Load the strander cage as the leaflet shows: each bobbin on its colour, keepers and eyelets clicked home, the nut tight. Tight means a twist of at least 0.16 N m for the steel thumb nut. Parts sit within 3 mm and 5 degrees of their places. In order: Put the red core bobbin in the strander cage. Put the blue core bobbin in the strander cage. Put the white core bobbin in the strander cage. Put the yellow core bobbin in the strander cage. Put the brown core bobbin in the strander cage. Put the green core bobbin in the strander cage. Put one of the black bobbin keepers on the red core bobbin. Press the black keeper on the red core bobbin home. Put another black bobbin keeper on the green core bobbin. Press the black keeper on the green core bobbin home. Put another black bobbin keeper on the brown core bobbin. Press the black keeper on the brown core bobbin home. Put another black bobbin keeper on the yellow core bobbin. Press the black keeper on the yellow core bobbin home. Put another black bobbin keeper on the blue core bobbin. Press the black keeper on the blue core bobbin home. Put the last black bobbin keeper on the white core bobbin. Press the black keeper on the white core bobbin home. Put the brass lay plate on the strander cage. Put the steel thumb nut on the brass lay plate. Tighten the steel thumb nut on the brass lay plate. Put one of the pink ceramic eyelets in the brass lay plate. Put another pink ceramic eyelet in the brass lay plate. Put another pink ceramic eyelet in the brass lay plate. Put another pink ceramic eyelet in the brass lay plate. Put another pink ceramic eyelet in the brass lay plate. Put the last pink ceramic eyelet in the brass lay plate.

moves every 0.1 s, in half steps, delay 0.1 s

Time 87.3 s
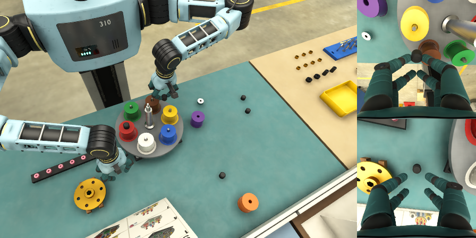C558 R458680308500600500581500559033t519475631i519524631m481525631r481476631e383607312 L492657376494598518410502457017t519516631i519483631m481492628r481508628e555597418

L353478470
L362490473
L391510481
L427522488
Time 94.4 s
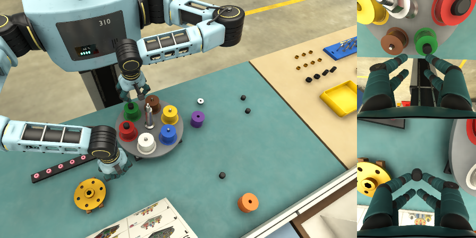C558 R459682308500600500581500559017t519484631i519518631m481508628r481491629e384608312 L469656373494598519410503456033t519525631i519475631m481475631r481525631e542593390

R521432545499482502500 L582490511496496499500
R531408562501476503500 L613488515494496498500
R538392578502472501500 L635488517493494497500e562510641
R540386585502472501500 L645488519493494497500e553514654
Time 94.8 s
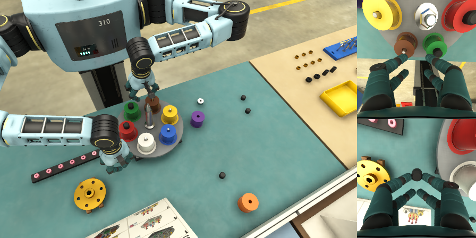C558 R461673314500600500576500565017t519484631i519518631m481508628r481491629e386604312 L479655374494598517411502455033t519525631i519475631m481475631r481525631e549594401

R542386590501470503500 L648492524493494495500
R545388593501470503500 L649496527493494495500
R549394599501468503500 L648502533493494495500
R551402604502468501500 L649508537493494495500
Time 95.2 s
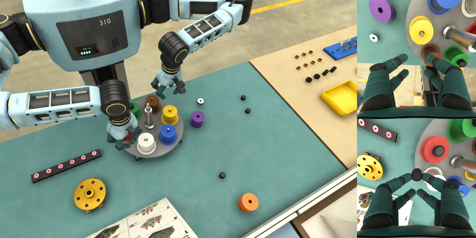C558 R468655327499600500565501576017t519484631i519518631m481508628r481491629e394596313 L503653376494599512413501451033t519525631i519475631m481475631r481525631e557597427

R555414612502468501500 L647516541494494493500
R556428619500470500500 L643520546494492493500
R557454628500470500500 L642526550494492493500
R555480634500470500500 L641530552494492493500
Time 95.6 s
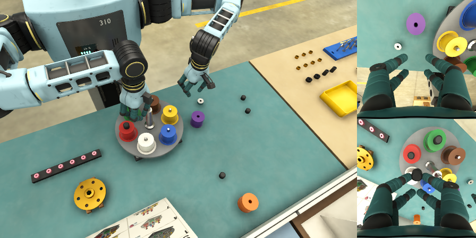C558 R478640344498600500550501586017t519484631i519518631m481508628r481491629e406589318 L526656382495600508414500448033t519525631i519475631m481475631r481525631e555603449

R551514632502468501500 L640534553494494493500e461524581
R546546624502470501500 L638538555494494493500e464524570
R536580600502472501500 L635542556492494493500
R524602574501474498500 L635544556494494493500
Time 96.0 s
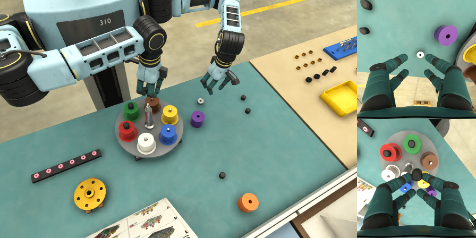C558 R487640365497600499535502594017t519484631i519518631m481508628r481491629e422588326 L549661390496600504417499445033t519525631i519475631m481475631r481525631e549607464

R513598544501482498500 L632548557495494491500
R504580523 L630552558497494492500
R498550510 L626558556
L615562552498498495500
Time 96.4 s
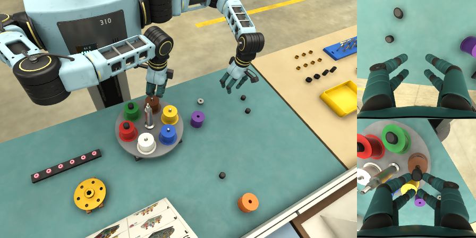C558 R490655374497600499524501597017t519484631i519518631m481508628r481491629e429594331 L570669398498600501418499442033t519525631i519475631m481475631r481525631e546609470

L590560540
L560552528e507506488
L532534517
hold
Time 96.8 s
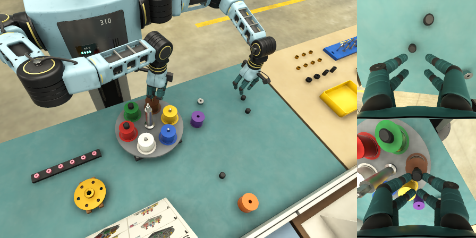C558 R490659375498600499524501597017t519484631i519518631m481508628r481491629e429596331 L586678405499600500419499441033t519525631i519475631m481475631r481525631e546609469

hold
hold
hold
hold
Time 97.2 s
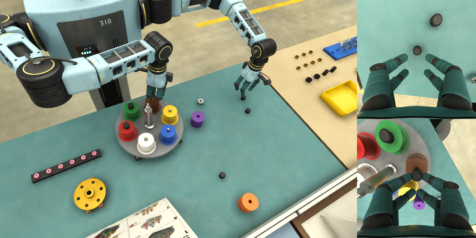C558 R490659375498600499524501597017t519484631i519518631m481508628r481491629e429596331 L588681406500600500419500441033t519525631i519475631m481475631r481525631e546609469

hold
L496498499
R496500499
L496496499
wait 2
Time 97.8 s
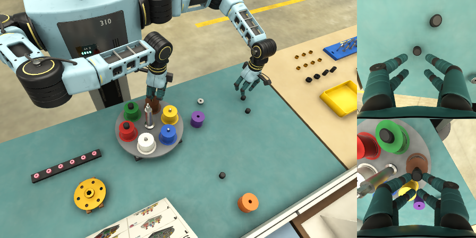C558 R490659375498600500524501597017t519484631i519518631m481508628r481491629e429596331 L588681406500600500419500441033t519525631i519475631m481475631r481525631e546609469

hold
R495508502498500499500
R495516502496500500500
R495522502
R497522503
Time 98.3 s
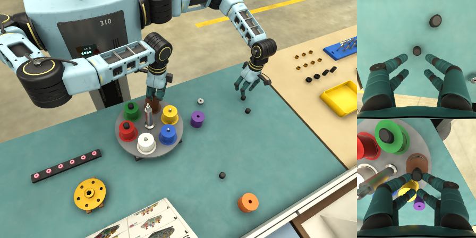C558 R490660375498600499524502597017t519484631i519518631m481508628r481491629e429596331 L588680406500600500419500441033t519525631i519475631m481475631r481525631e547609469

R497520501
R497520501
R496518500
R497514501
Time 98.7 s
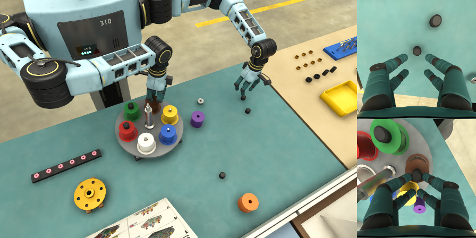C558 R490663375497600498524503597017t519484631i519518631m481508628r481491629e430597331 L588680406500600500419500441033t519525631i519475631m481475631r481525631e547609469

hold
hold
hold
hold
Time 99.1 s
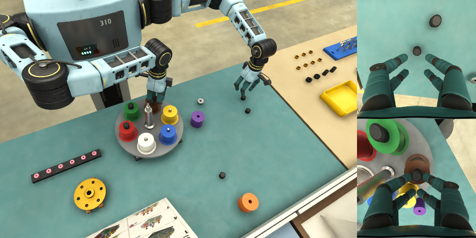C558 R490665375497600498524503597017t519484631i519518631m481508628r481491629e430598331 L588680406500600500419500441033t519525631i519475631m481475631r481525631e547609469

Rt500503499i500496499
R496498500t501500500i500501500
R496496500t500498500i500502500m500502500r500498500
R497494501t500496500i500504500m500505500r500495500
R496484505t500491500i500508500m500512501r500488501
R496474509t500493500i500506500m500513502r500488502
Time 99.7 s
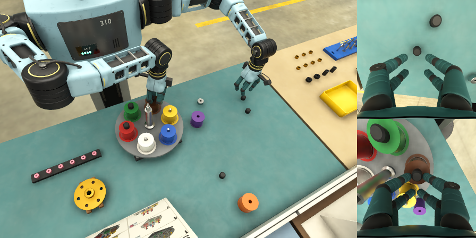C558 R490665375497600498524503597022t519482631i519520631m481510628r481489629e430598331 L588680406500600500419500441033t519525631i519475631m481475631r481525631e547609469

R498470521i500503500m500511502r500490502
R502474533
R504486534m500504501r500496501
R505500530m500503501
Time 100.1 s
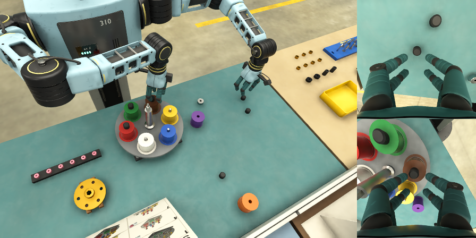C558 R490661377497600498524503597034t519475631i519525631m481522630r481477631e431596332 L588680406500600500419500441033t519525631i519475631m481475631r481525631e547609469

R503510520
R500516511
R498516506
R497516503
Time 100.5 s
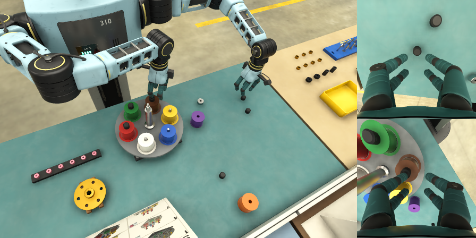C558 R491662381497600497524503597034t519475631i519525631m481525631r481475631e433597335 L588680406500600500419500441033t519525631i519475631m481475631r481525631e547609469

Rt500500501
R497514501
hold
hold
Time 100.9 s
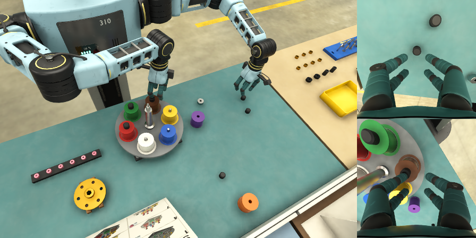C558 R491662381497600497524504597034t518475630i519525631m481525631r481475631e434597335 L588680406500600500419500441033t519525631i519475631m481475631r481525631e547609469

R496500500503500497500 L497516501
R496490500t500500502 L496532500502500501500
R496480500 L496544500
R496476500 L496544500
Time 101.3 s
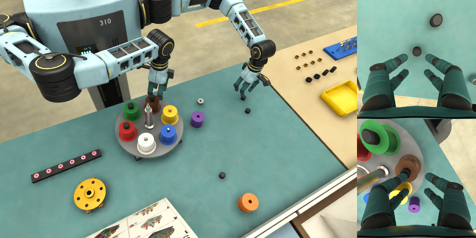C558 R491662381497600497524504597034t518475631i519525631m481525631r481475631e433597335 L588683406500600500419500441033t519525631i519475631m481475631r481525631e547609468

R497474503t500500499 L495536502
R497480503 L497526503t500494500i500506500m500506500r500494500
L497518503t500498500i500502500m500502500r500498500
Lt500496499i500508498m500507498r500493498
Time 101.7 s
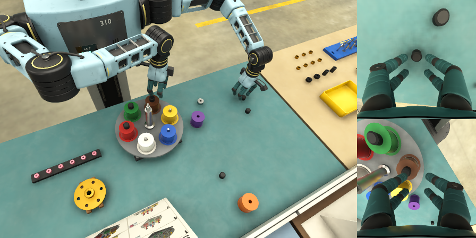C558 R491658381498600498524503597034t518475631i519525631m481525631r481475631e433595334 L588689406500600501419500441031t519524631i519476631m481476631r481524631e548609466

Lt500495500i500505500m500505500r500495500
Lt500496500
Lt500496501i500503501r500497501
L497494501t500501500i500499500m500504500r500496500
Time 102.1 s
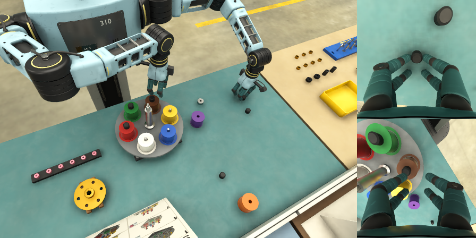C558 R491658381498600498524503597034t518475631i519525631m481525631r481475631e432595334 L588690406500600501419500441020t519518631i519482631m481482631r481518631e548609466

L497484501t500498499i500504499m500503499r500497499
L497472501t500495498i500509497m500506498r500494498
L497456501m500505498r500495498
L497448501t500494498m500505498r500495498
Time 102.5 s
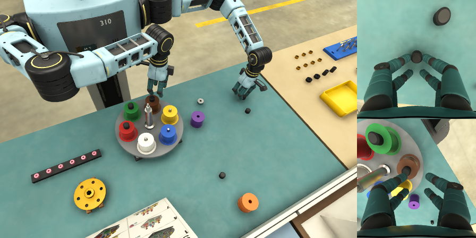C558 R491658381498600498524503597034t518475631i519525631m481525631r481475631e432595334 L587689406500600500419500441018t519518631i519483631m481486630r481514630e548609467

L497458501
Lt500495499
L497488501i500508497m500501500
hold
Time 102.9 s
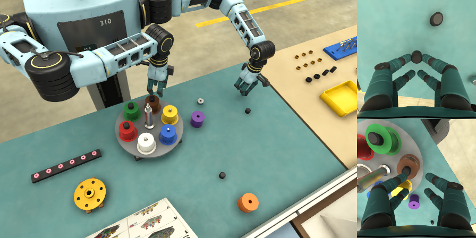C558 R491658381498600498524503597034t518475631i519525631m481525631r481475631e432595334 L587682406500600500419500441017t519517630i519483631m481490628r481509628e547609468

hold
L497498501
R496496500t500494500i500506500m500506500r500494500 L494498500500498500500
R489482496500502500500t500482500i500518500m500518500r500482500 L480492492500492500500
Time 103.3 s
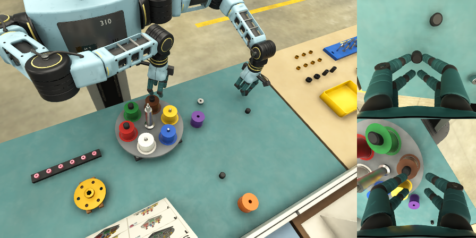C558 R491658381498600498524503597034t518475631i519525631m481525631r481475631e432595334 L587682406500600500419500441017t519517631i519484631m481491628r481509628e547609468

R477468489500504500500t500472500i500529500m500529500r500471500 L460486482500484500500
R449460471500508500500t500467500i500531500m500532500r500468500 L432476466498474499500
R419460455500510500500t500478500i500523500m500524500 L404466453498464499500e497504503
R395468439500514500500t500488499i500516499m500516499r500484499 L385460444500456500500e501504496
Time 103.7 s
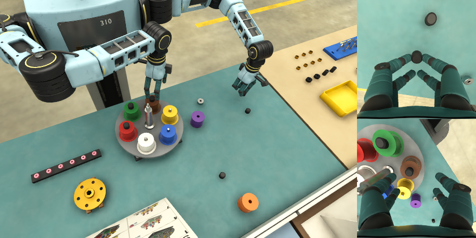C558 R488654379498600498526503597087t518447632i519550632m481550632r481450632e430593332 L583680403500600500424500436017t519517631i519484631m481491628r481509628e546609469

R383478432500514500500t500495499 L376456438500452500500e509500488
R379488424500516500500 L374454437500450500500e514498475
R384494418502516501500t500499500 L372454437499448502500
R390500409502516501500 L372454437499448502500
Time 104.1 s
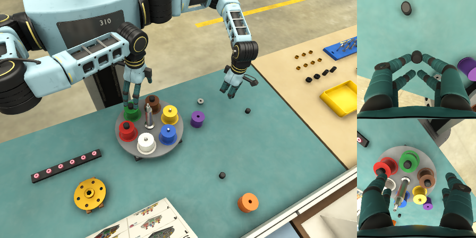C558 R471650369499600498533502594112t518434631i519566631m481566631r481435631e413590321 L564674394501600500442501419017t519517631i519484631m481491628r481509628e547609468

R398508399501516503500 L371454436499448502500
R410516391499516502500 L371454436499450502500
R421522385499516502500 L371456436499450502500
R432526378499516502500 L370458438500450500500
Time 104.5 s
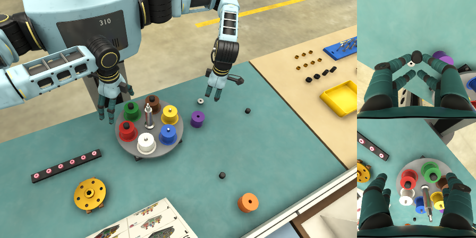C558 R455650353500600499541501591112t518434631i519566631m481566631r481434631e390592313 L544667383501600500467500406017t519517631i519484631m481491628r481509628e552607459

R441530373499514502500 L367462439500448500500
R448534370499514502500 L364466442499448502500e519460370
R454536368500516500500 L363472444499448502500
R458538367500516500500 L366478447501450503500
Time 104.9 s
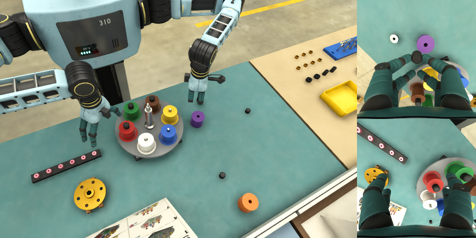C558 R446655334499600500548500587112t518434631i519566631m481566631r481434631e373596313 L524660373502600500495500400017t519517631i519484630m481491628r481509628e557602441

R462540367498516499500 L372484449501454503500
R468542365498516499500 L396494459499462502500
R473546367498516499500 L423504472499472502500
R477550373498514499500 L454506486499482502500
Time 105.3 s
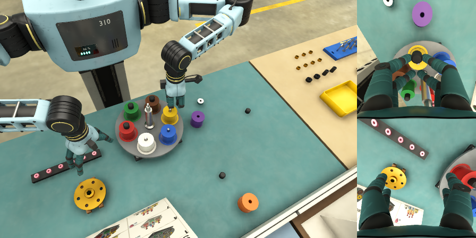C558 R440661312500600501556499583112t518434631i519566631m481566631r481434631e364601314 L504658365502600501521500402017t519517631i519484630m481491628r481509628e556596419

R479554386496514500500 L476504495
R483552414496510500500
R486546443
R493532469
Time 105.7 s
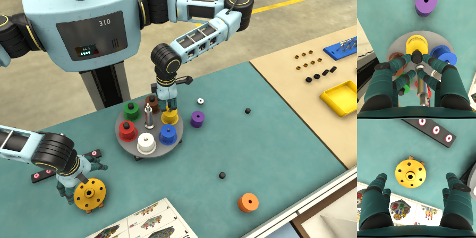C558 R437669294500600501562499579112t518434631i519566631m481566631r481434631e364604314 L499658363501600501528500404017t519517631i519484630m481491628r481509628e554595413

hold
hold
hold
hold
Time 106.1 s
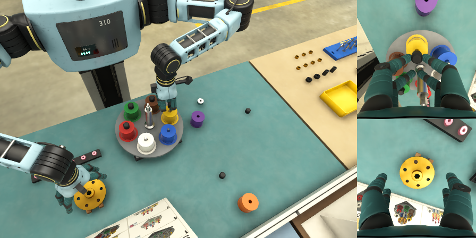C558 R436673290500600500563500578112t518434631i519566631m481566631r481434631e364606314 L498658362501600501528500404017t519517631i519484630m481491628r481509628e554596413

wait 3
R501500503 L501500503
Lt500494498i500507498
hold
R499498502
hold
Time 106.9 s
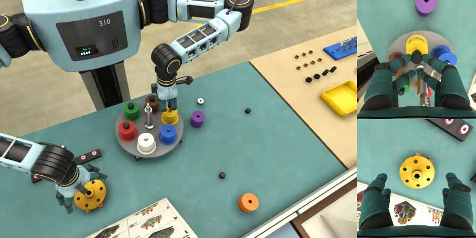C558 R436673290500600500563500578112t518434631i519566631m481566631r481434631e365606314 L499659363501600501528500404016t519516631i519484631m481491628r481509628e554596413

hold
L499508502502500501500
L499518502
L499522502
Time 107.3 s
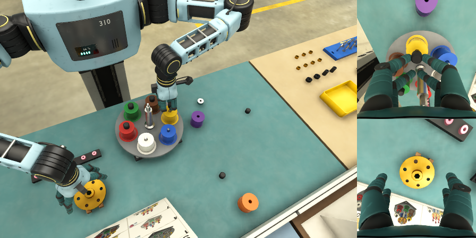C558 R436673290500600500563500578112t518434631i519566631m481566631r481434631e365606314 L499659363501600501528501404016t519516631i519484631m481491628r481509628e554596413

L499522502
L499522502
L497520501
L499518502
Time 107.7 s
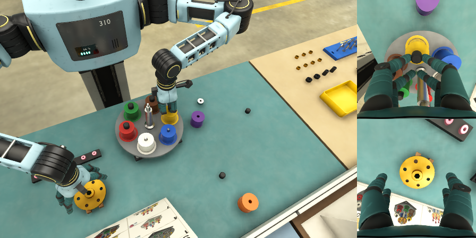C558 R436673290500600500563500578112t518434631i519566631m481566631r481434631e365606314 L499663363501600502528502404016t519516631i519484631m481491628r481509628e554597413

L499514502
hold
hold
hold
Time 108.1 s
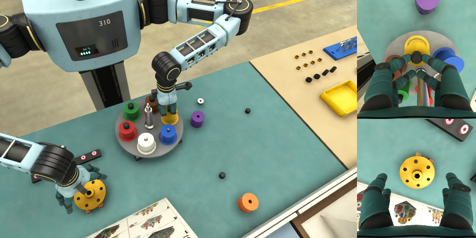C558 R436673289500600500563500578112t518434631i519566631m481566631r481434631e365606314 L499665362501600502528501404016t519516631i519484631m481491628r481509628e554598412

hold
Lt500496499i500506498
L499498502t500499500i500502500
L499496502t500501500i500499500m500499500r500501500
L499494502t500503500i500497500m500497500r500503500
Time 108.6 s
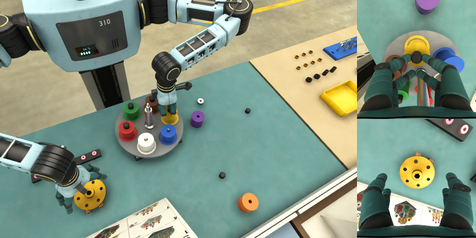C558 R436673290500600500563500578112t518434631i519566631m481566631r481434631e365606314 L499665362501600502528501404018t519517631i519483631m481491628r481509628e554598412

L500482500t500505500i500495500m500494501r500506501
L500472496t500508500i500492500m500488502r500512502
L504468484t500505500i500494500m500488502r500512502
L507474472
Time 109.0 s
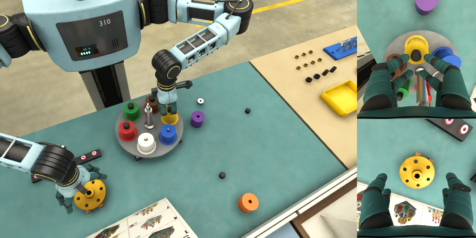C558 R436673290500600500563500578112t518434631i519566631m481566631r481434631e365606314 L499662362501600502528501404030t519524631i519477631m481483630r481517630e554598412

L508488469i500499500m500494501r500506501e492486482
L507500472e494494483
L505510483500500500500e493498484
L503516493
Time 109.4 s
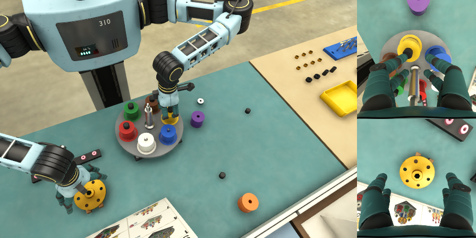C558 R436673289500600500563500578112t518434631i519566631m481566631r481434631e365606314 L500661357501600502528502404033t519525631i519475631m481476631r481524631e553596410

L501516498
L500516500
L500516500
hold
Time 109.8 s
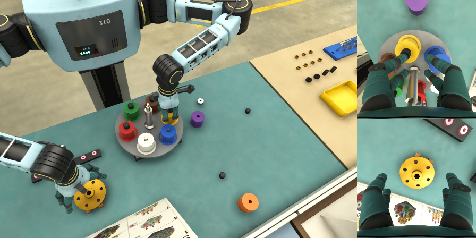C558 R436673290500600500563500578112t518434631i519566631m481566631r481434631e365606314 L500662356501600503528502404033t519525631i519475630m481475631r481525631e553596409

hold
hold
L505488504497502501500i500501502
L513466510497504501500
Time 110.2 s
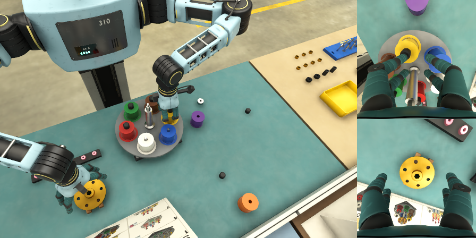C558 R436673290500600500563500578112t518434631i519566631m481566631r481434631e365606314 L500662356501600503528503404034t519525631i519475630m481475631r481525631e553596408

L546458525496510500500i500501502
L579464540497516501500
L606486553497520501500i500500499
L622508557500520500500
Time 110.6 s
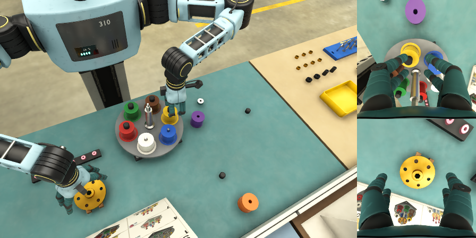C558 R436673289500600500563500578112t518434631i519566631m481566631r481434631e365606314 L508657360500600502522502403033t519525631i519475632m481475631r481525631e555596416

L631524556500522500500
L632532552501522498500
L633536549501522498500
L635536545499522497500
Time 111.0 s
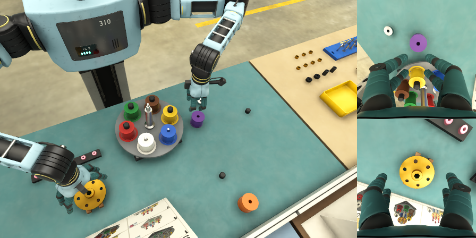C558 R437673290500600500563500578112t518434631i519566631m481566631r481434631e365606314 L529660368500600501510501401033t519525631i519475631m481475631r481525631e557601436

L636538543499522497500
L638538542499522497500
L639538540501522498500
L639536540501522498500
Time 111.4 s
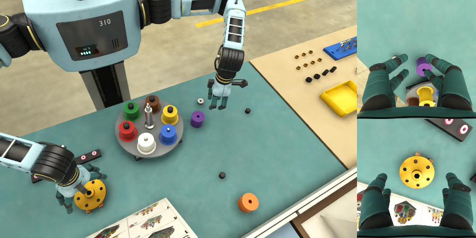C558 R437673290500600500563500578112t518434631i519566631m481566631r481434631e365606314 L550666374499600500498500400033t519525631i519475631m481475631r481525631e555605449

L637536539499522497500
L637534539499522497500
L632538537499522497500
L622542535499522497500
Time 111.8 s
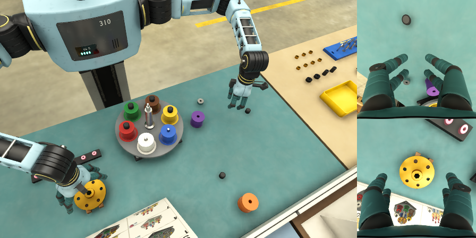C558 R437673290500600500563500578112t518434631i519566631m481566631r481434631e365606314 L572672380499600500486500401033t519525631i519475631m481475631r481525631e554606453

L593544526499518497500
L561542520
L532528511500508496500
hold
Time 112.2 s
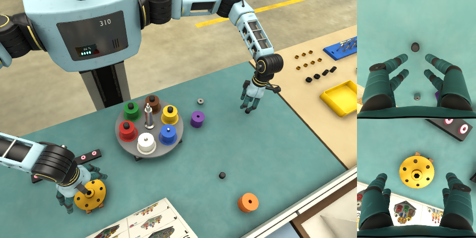C558 R437673290500600500563500578112t518434631i519566631m481566631r481434631e365606314 L587679384499600500477500403033t519525631i519475631m481475631r481525631e554607451

hold
hold
L497500501500500500500
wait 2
L497514501t500499500i500501500m500501500r500499500
